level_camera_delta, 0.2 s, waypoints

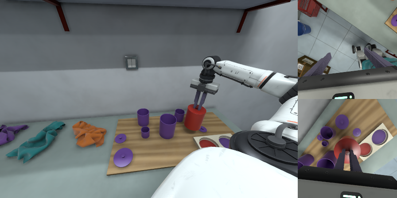R 296 353 494, 0 100 0, 69 0 -73, 16. L -394 169 -134, 0 100 0, 68 0 74, 128. Base. Head -47 31. Camera 580, 0 51 86, 100 0 0

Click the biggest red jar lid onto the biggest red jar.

R505499492500500500484 L500500500 B500500500
